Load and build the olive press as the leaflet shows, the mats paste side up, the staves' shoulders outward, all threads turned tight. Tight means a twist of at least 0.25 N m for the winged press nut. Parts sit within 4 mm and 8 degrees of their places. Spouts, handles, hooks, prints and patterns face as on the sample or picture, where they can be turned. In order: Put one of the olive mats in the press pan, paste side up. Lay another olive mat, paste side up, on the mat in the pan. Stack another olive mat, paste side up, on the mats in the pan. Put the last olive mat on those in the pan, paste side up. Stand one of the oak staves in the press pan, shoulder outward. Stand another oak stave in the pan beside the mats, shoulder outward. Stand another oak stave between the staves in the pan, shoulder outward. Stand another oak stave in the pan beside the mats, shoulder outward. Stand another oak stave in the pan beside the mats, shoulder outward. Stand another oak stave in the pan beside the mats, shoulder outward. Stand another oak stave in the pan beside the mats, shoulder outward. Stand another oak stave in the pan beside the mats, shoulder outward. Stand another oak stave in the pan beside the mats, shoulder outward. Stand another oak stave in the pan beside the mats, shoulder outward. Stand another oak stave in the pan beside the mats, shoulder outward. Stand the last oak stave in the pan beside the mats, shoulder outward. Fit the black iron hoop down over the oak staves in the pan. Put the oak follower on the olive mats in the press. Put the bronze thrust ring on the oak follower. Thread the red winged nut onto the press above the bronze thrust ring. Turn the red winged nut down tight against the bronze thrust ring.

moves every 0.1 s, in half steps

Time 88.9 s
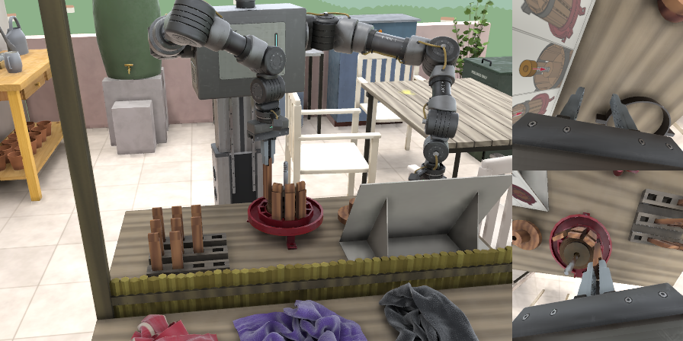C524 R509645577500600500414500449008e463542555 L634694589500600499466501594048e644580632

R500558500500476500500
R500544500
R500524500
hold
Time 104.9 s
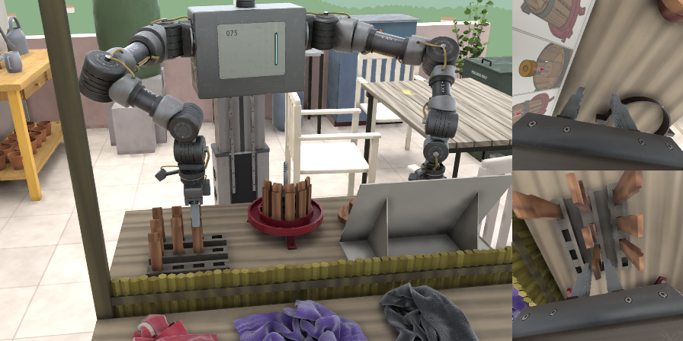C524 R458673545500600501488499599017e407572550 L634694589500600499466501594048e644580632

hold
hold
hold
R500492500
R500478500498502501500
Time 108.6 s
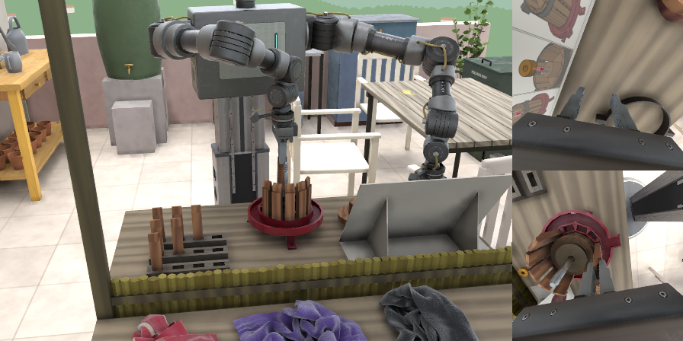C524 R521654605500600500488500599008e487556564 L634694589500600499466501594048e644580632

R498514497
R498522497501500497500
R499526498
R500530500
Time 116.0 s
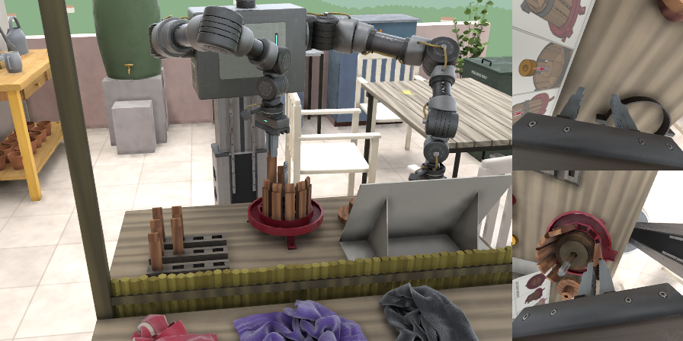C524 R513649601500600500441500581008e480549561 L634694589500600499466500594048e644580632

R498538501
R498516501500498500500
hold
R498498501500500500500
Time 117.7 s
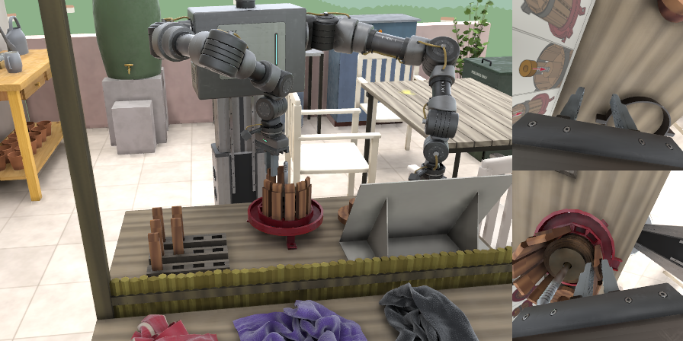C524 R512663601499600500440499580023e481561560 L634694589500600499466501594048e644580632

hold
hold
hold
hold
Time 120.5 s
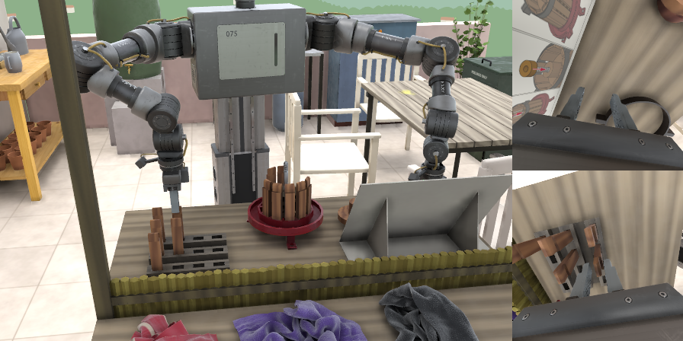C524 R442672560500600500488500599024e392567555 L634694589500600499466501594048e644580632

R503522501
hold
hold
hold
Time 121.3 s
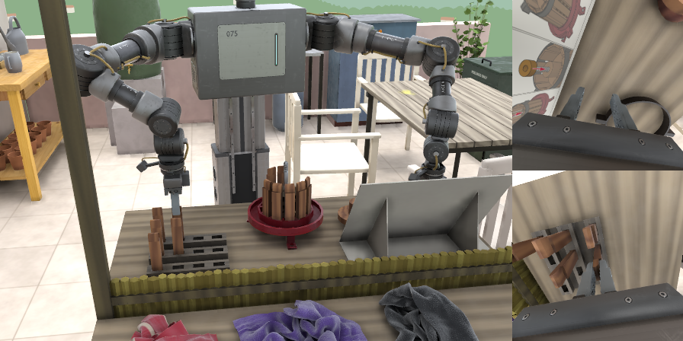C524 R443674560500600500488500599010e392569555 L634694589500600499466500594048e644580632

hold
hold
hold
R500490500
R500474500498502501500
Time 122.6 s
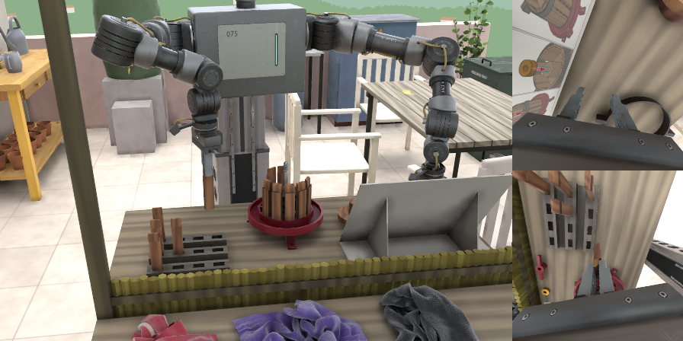C524 R468648573499600499454500589008e419550548 L634694589500600500466500594048e644580632

R596452553502468499500
R596452553500468500500
R595452551500466500500
R595452551500466500500
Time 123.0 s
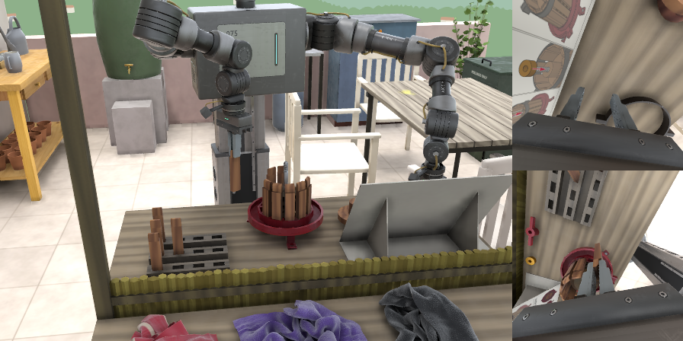C524 R487638584499600499435500576008e444541550 L634694589500600499466501594048e644580632

R594456549502466499500e598458533
R588462548502468499500
R574490540502466499500
R552534530499464498500
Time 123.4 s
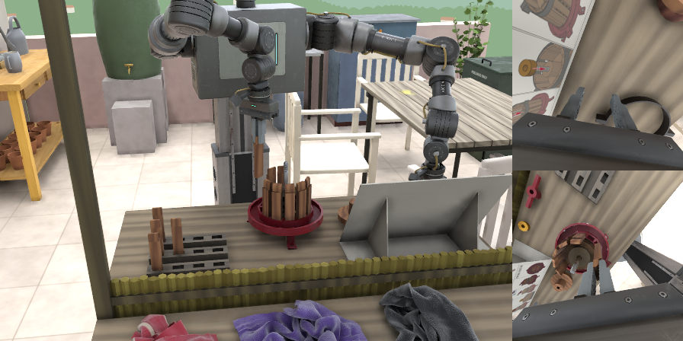C524 R504633593499600500419499558008e463535557 L634694589500600499466501594048e644580632

R531572517499464498500
R515594505499466498500
R503590501502476499500
R497570499500488500500e513556495
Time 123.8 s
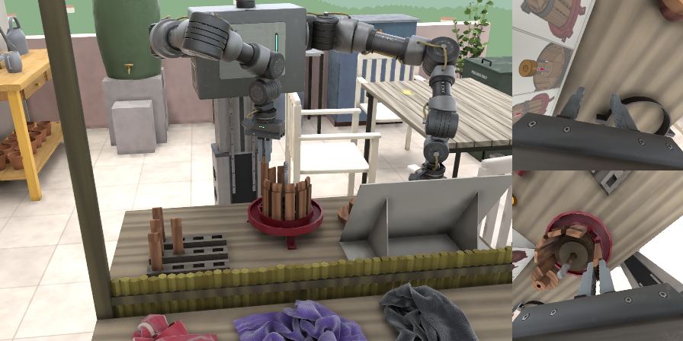C524 R507649594499600500409499541008e471550556 L634694589500600499466500594048e644580632

R497540499
R501516502
hold
hold
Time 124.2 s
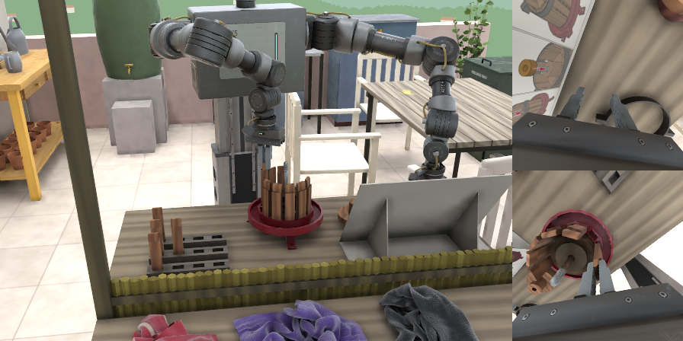C524 R507654594499600499408500540008e473554556 L634694589500600499466501594048e644580632

hold
hold
hold
R497498499
hold
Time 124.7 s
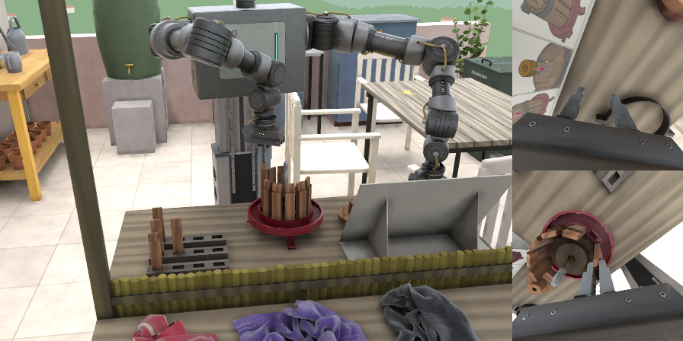C524 R507654594499600499408500540008e472553556 L634694589500600499466501594048e644580632

R497500499
hold
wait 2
R500506500502500499500
R499514498503500498500
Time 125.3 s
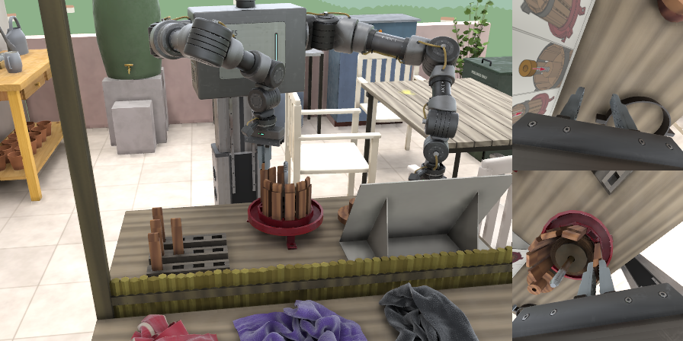C524 R507655594500600500408500540008e472554556 L634694589500600499466501594048e644580632

R498522497
R499528498
R498532501
R501532502500500500516
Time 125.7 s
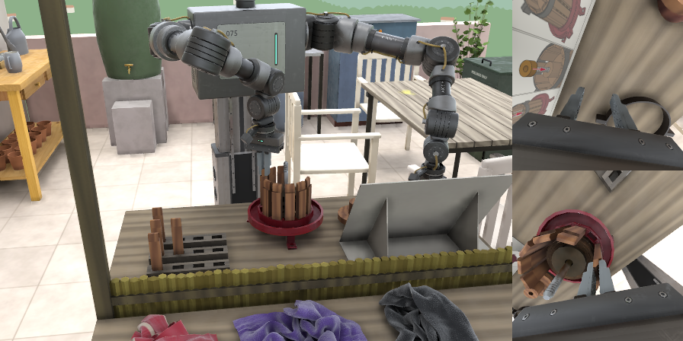C524 R506660594500600501408500540008e471559555 L634694589500600499466501594048e644580632

R501520502
hold
hold
hold
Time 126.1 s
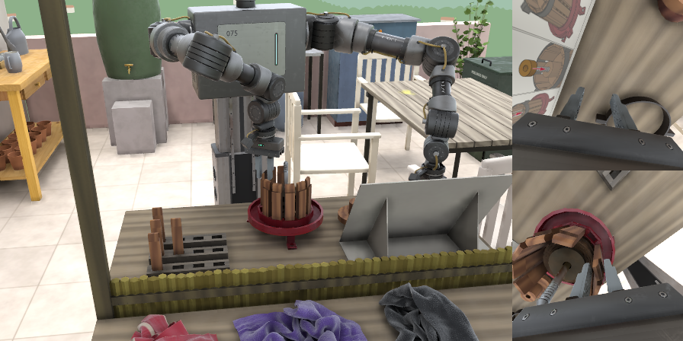C524 R507663594500600501408500540024e471562555 L634694589500600499466501594048e644580632

hold
hold
hold
hold
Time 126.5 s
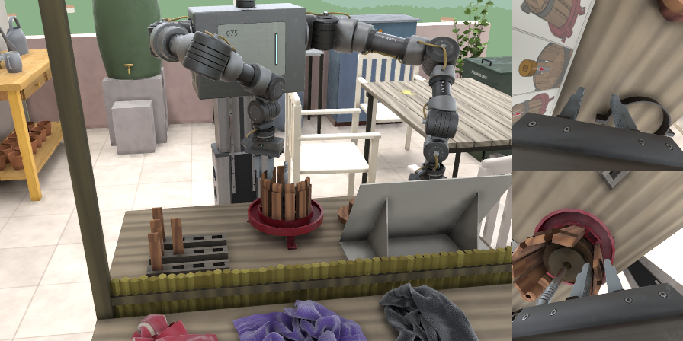C524 R507663594500600501408500540024e471562555 L634694589500600499466501594048e644580632

hold
hold
hold
hold
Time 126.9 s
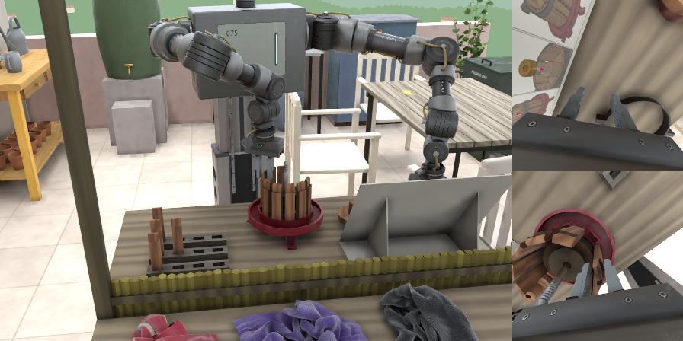C524 R507663594500600501408500540024e471562555 L634694589500600499466501594048e644580632

R500484500
R497466499
R484444493500510500500
R469434486500522500500
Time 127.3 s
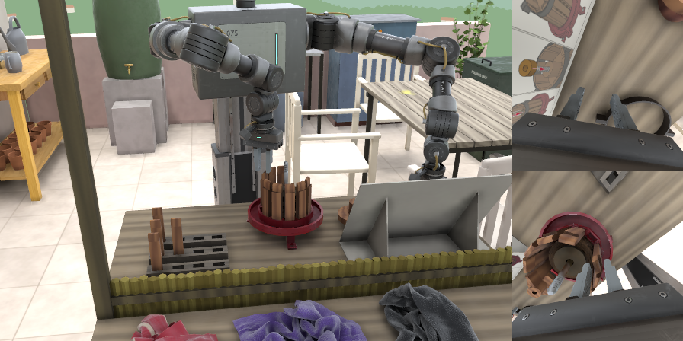C524 R505655593500600501410500544024e470556554 L634694589500600499466500594048e644580632

R440450473500532500500e433448481
R415474462500536500500
R399496455500538500500
R396508452501536502500
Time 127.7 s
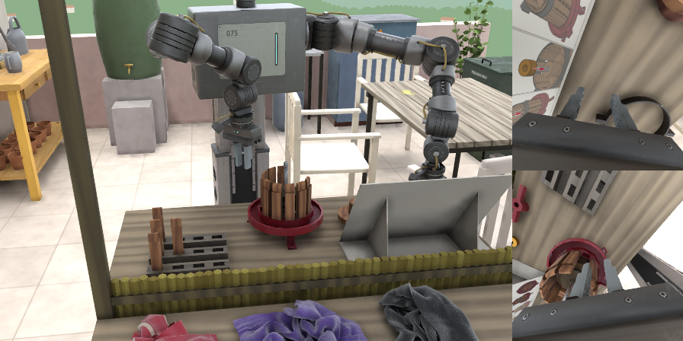C524 R488650585501600501424500565024e452549550 L634694589500600499466500594048e644580632

R393514452501534502500
R393514452498534501500
R394514453498534501500e367506499
R395512455500532500500
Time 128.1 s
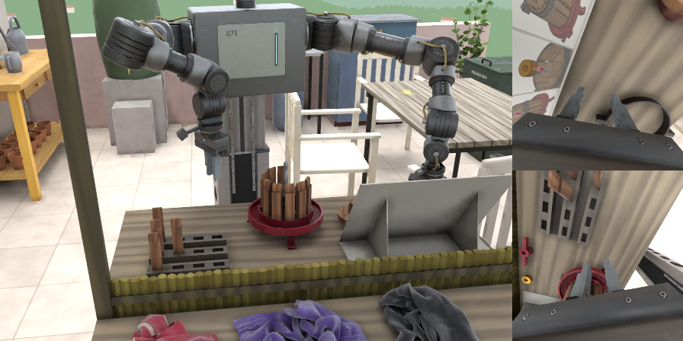C524 R469653577500600500439500579024e426552547 L634694589500600499466500594048e644580632

R394514453500532500500
R393516452500534500500
R396520452499536503500
R398524453499536503500e372532547
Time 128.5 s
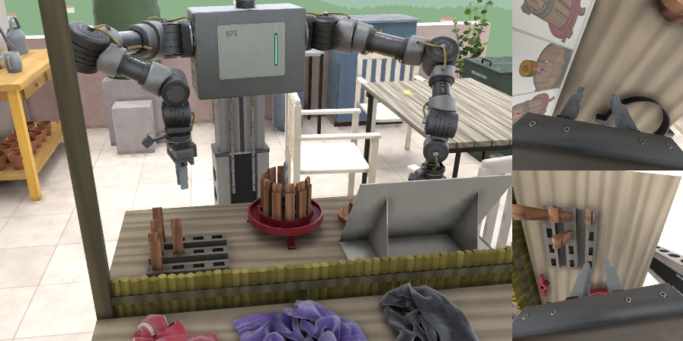C524 R445656566500600500463500593024e397555553 L634694589500600499466501594048e644580632

R402534455498536501500
R410544460500536500500
R437554472500532500500
R465560484499522503500
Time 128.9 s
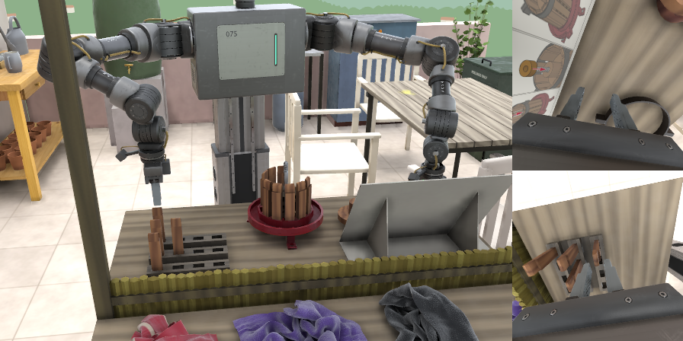C524 R429666559501600501485499599024e378563563 L633693589500600499466501594048e644580632

R489556493498512501500
R499542498e496542505
R501522502e494528506
R498508501e499514503
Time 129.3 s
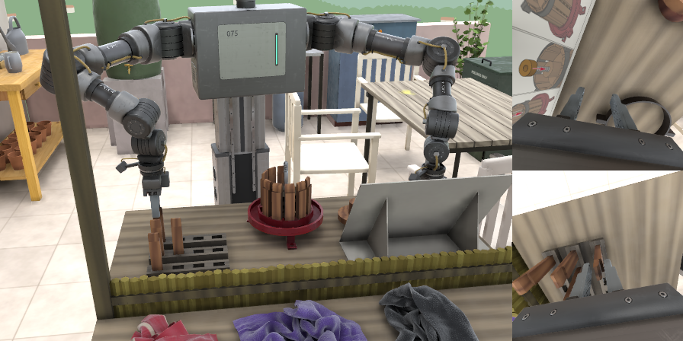C524 R429673559500600500488500599024e377570564 L634694589500600499466500594048e644580632

hold
hold
hold
hold
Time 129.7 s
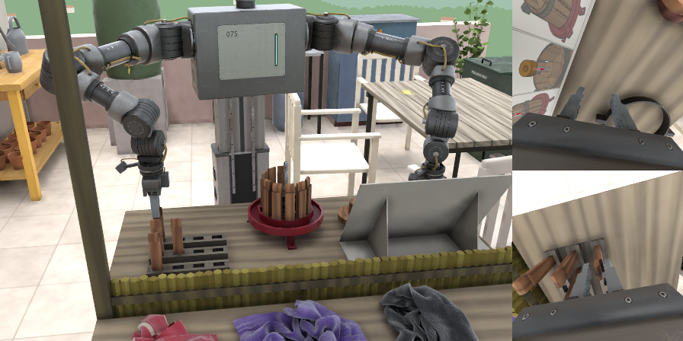C524 R429673559500600500488500599024e377571564 L634694589500600499466501594048e644580632

hold
R503500501
hold
hold
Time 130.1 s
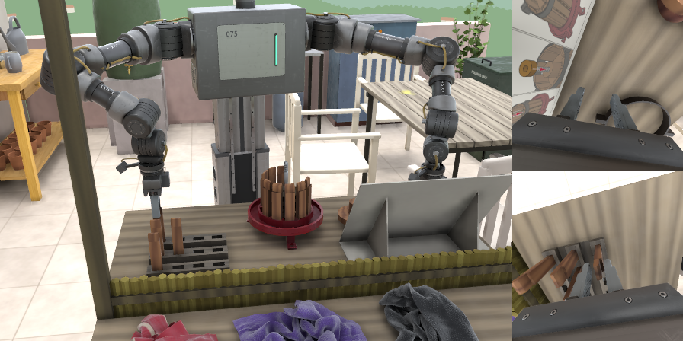C524 R429673559500600500488500599024e378571563 L634694589500600499466501594048e644580632

hold
R500500500500500500476
hold
hold
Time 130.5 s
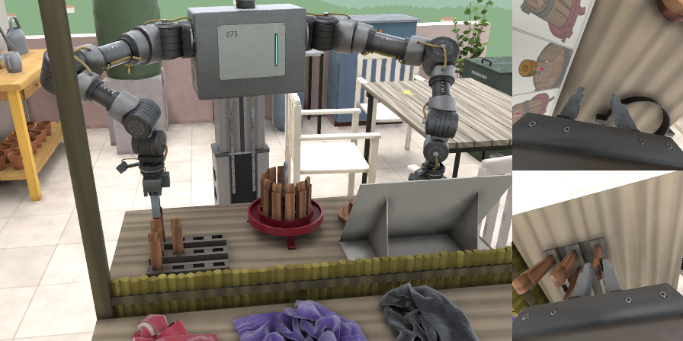C524 R429673559500600500488500599013e378571563 L634694589500600499466501594048e644580632

hold
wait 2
R500496500
R500484500
R501468502501498502500
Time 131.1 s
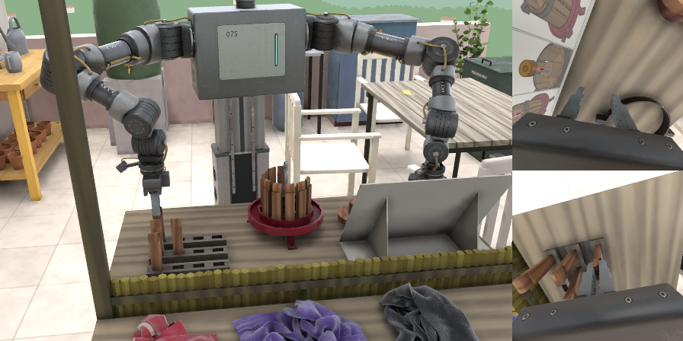C524 R429672559500600500488500599008e378570563 L634694589500600499466500594048e644580632

R506446503501490502500
R517430506500480500500
R539432514500472500500
R562446522500466500500
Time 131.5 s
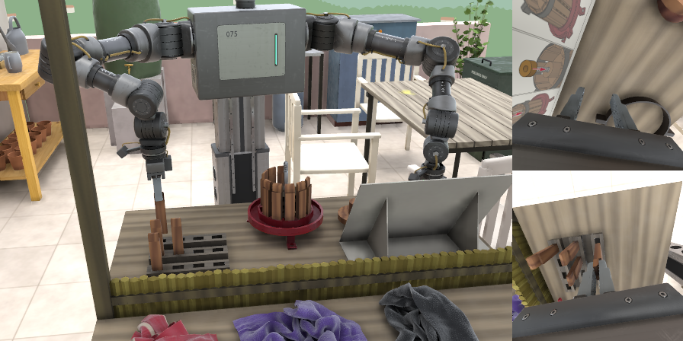C524 R431662560500600500479500598008e379563562 L634694589500600499466501594048e644580632

R578456526501462502500
R584462529501460502500e591464454
R587464530500460500500
R588464532500462500500
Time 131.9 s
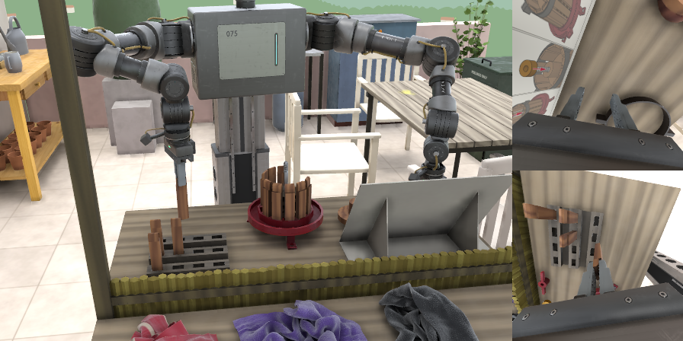C524 R449652566499600500451500587008e397556553 L634694589500600499466500594048e644580632

R585464531500462500500
R585464531502460499500
R585464531502460499500
R587464530500462500500
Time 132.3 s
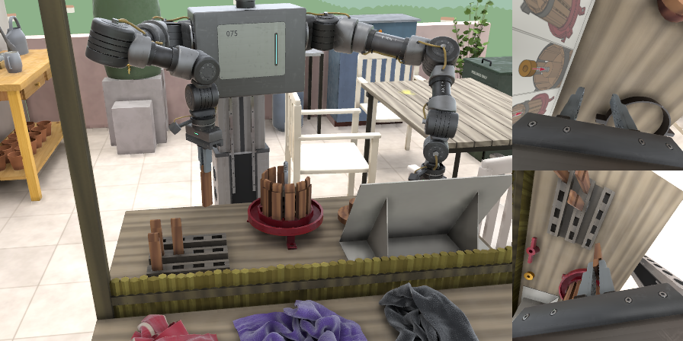C524 R466645572499600500429499571008e417551548 L634694589500600499466501594048e644580632

R587464530500462500500e603462498
R587464530500462500500e597462503
R585464531500460500500e594464510
R585464531501460497500e588470516
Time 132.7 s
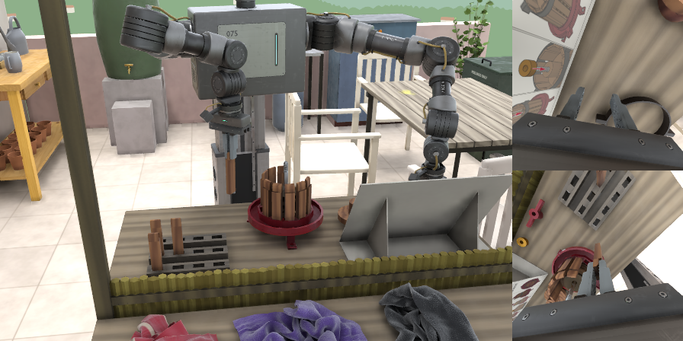C524 R484637578499600500413499549008e438543549 L634694589500600499466500594048e644580632

R585464531501462497500e587470521
R582470529500462500500
R568490525500462500500
R553516520500462500500
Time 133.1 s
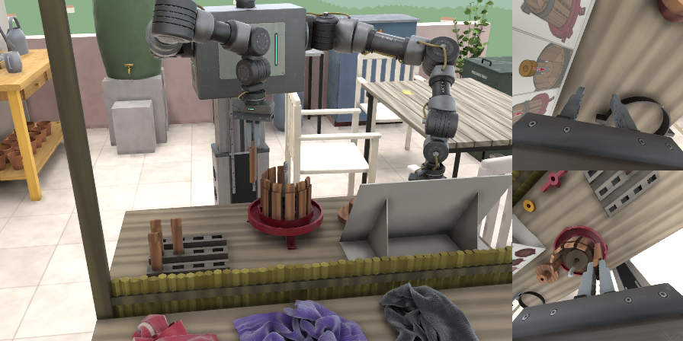C524 R499632583499600500404499527008e455539553 L634694589500600499466501594048e644580632

R535544512501462497500
R519564505501462497500
R506578503500464500500
R501582502500468500500
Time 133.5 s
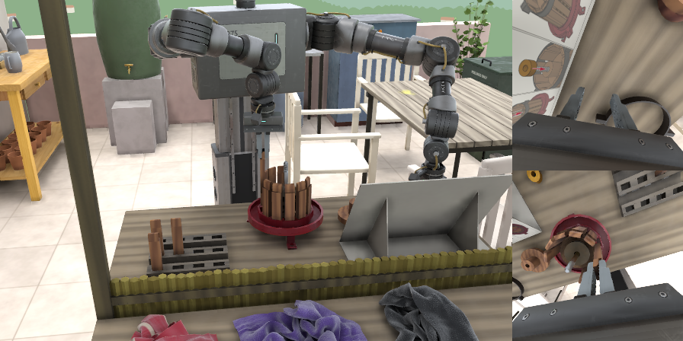C524 R506644585499600500400499497008e462549553 L634694589500600499466501594048e644580632

R500568500500480500500
R500548500499492498500
R500524500e504512500
R498508501e503498501
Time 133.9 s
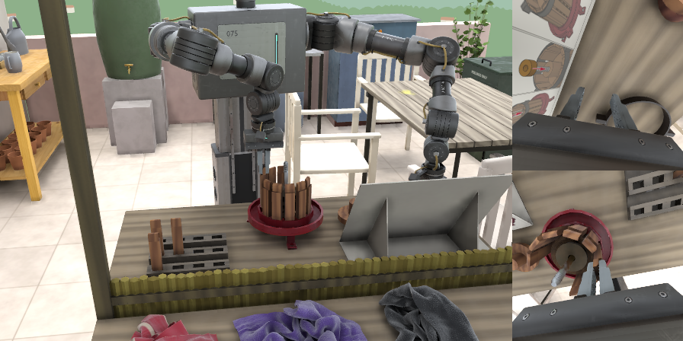C524 R506655585500600500401500488008e464558552 L634694589500600499466500594048e644580632

Re500496500
hold
hold
R499506498501500502500
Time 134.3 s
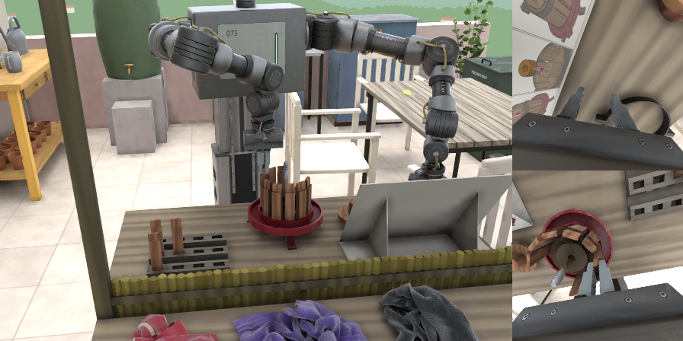C524 R506655585500600500401500488008e464557552 L634694589500600499466500594048e644580632

R498514497
R498522497
R499526498
R500530500
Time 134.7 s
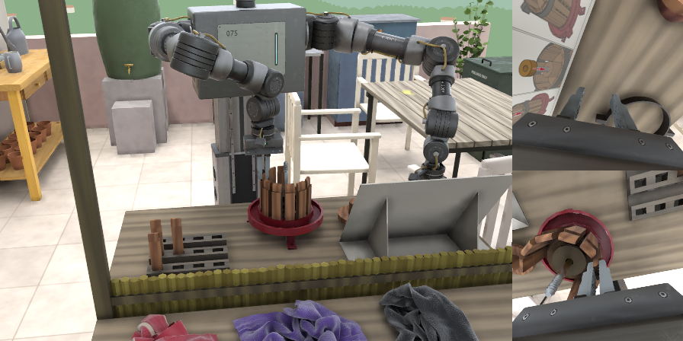C524 R506658585499600500401499488008e464560552 L634694589500600499466501594048e644580632

R500530500500500500516
R500520500
hold
hold
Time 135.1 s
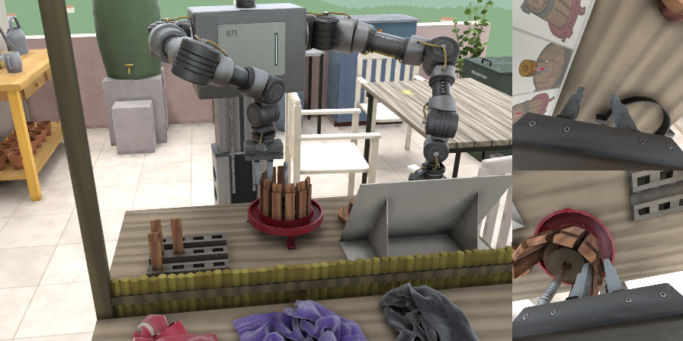C524 R506663585499600500401499488024e464564552 L634694589500600499466500594048e644580632

hold
hold
hold
hold
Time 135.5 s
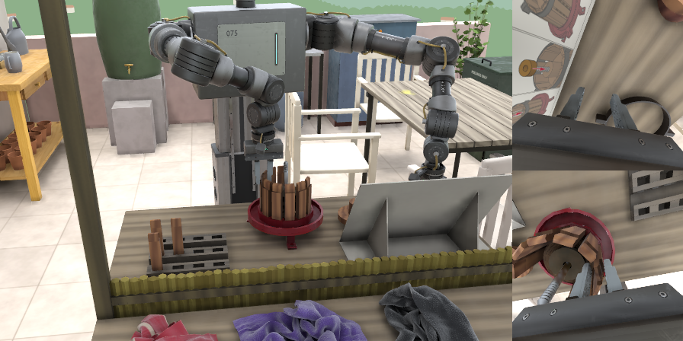C524 R506663585499600500401499488024e464564552 L634694589500600499466501594048e644580632

hold
hold
hold
R500484500
R497468499
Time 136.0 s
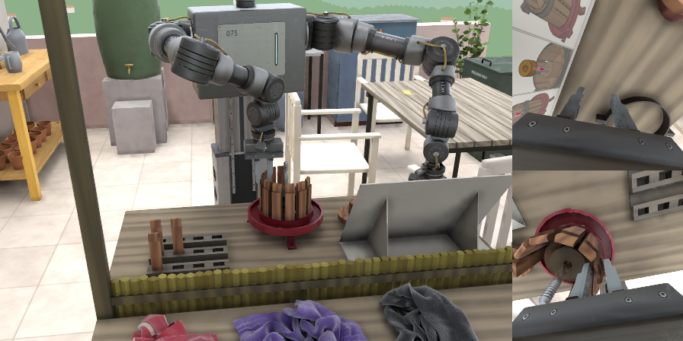C524 R506661585499600500401499488024e464563552 L634694589500600499466500594048e644580632

R490450492500490500500
R479444484500476500500
R464452470500466500500
R448470459500462500500
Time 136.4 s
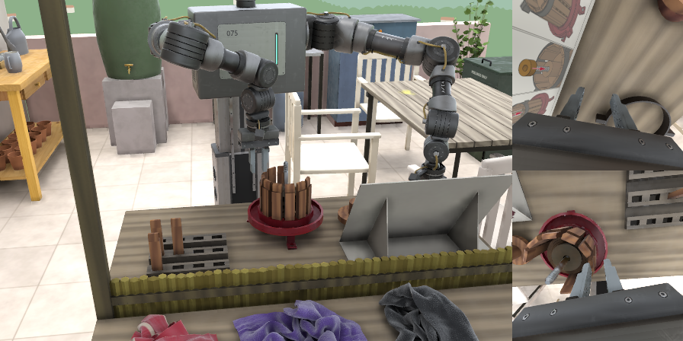C524 R501651581499600500404499471024e458554551 L634694589500600499466501594048e644580632

R437486449500462500500
R432494443500460500500e416480487
R428500440500460500500
R427502439500460500500
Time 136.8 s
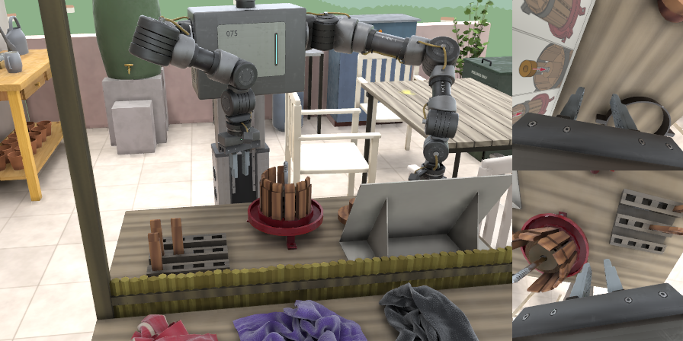C524 R487650569500600500416500446024e441551548 L634694589500600499466500594048e644580632

R426506437500460500500
R423508436500460500500
R422510434500460500500
R423510436500460500500
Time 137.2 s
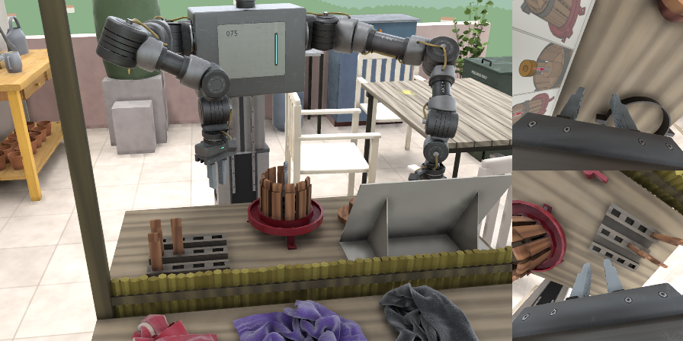C524 R471651556500600500434500425024e422551548 L634694589500600499466501594048e644580632

R424510438500460500500e424498512
R427512439500460500500e436496514
R429514438500460500500
R430514439498460501500
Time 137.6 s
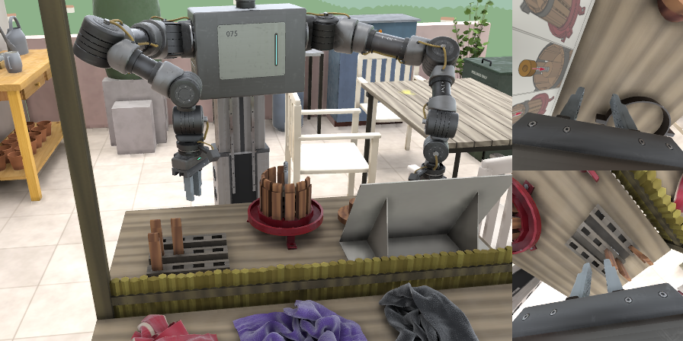C524 R456654544500600500457500410024e407551551 L634694589500600499466501594048e644580632

R431516441500460500500
R431518441500460500500e448518514
R433522444500460500500e454526513
R435524448498460501500e459524513
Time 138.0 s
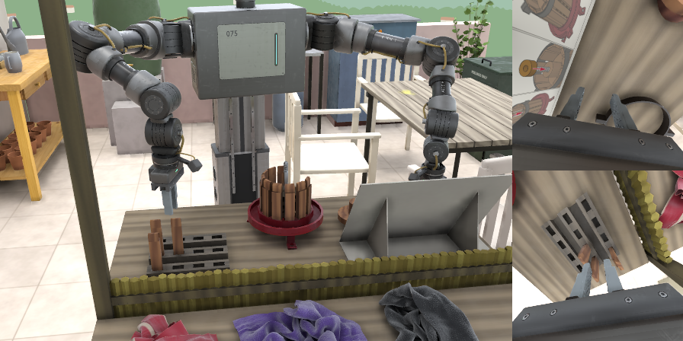C524 R443658532500600501483500401024e397554553 L634694589500600499466501594048e644580632

R441530451497460499500e467532510
R449536456500462500500e478534506
R463548468500468500500e496536500
R478558483500476500500e502536496
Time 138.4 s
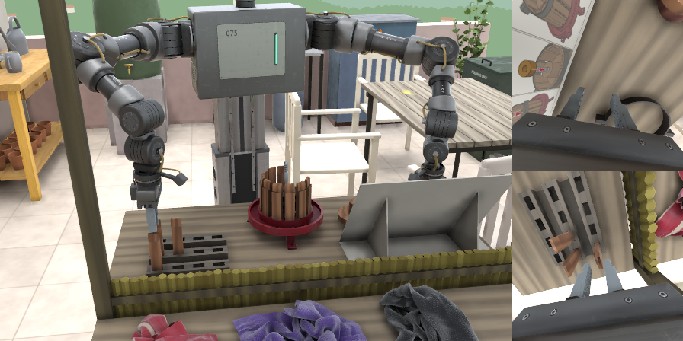C524 R434665525500600501505501400024e393561555 L634694589500600499466500594048e644580632

R493552492498486501500
R499540498
R500522500
hold
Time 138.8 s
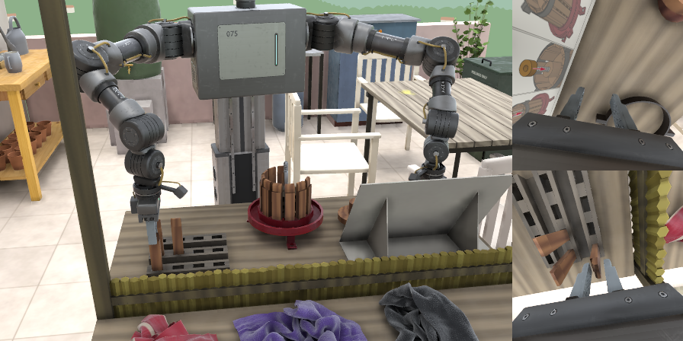C524 R433674524499600500511500401024e395566554 L634694589500600499466501594048e644580632

hold
hold
R504498502501500497500
R506498503501502497476
R504498502
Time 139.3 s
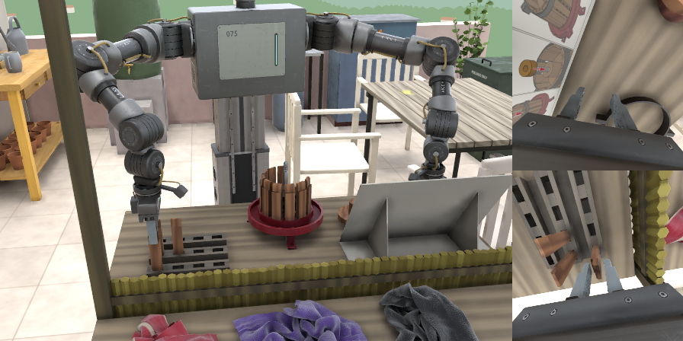C524 R433673524500600500511500401024e394566554 L634694589500600499466501594048e644580632

hold
hold
R500496500
R500482500
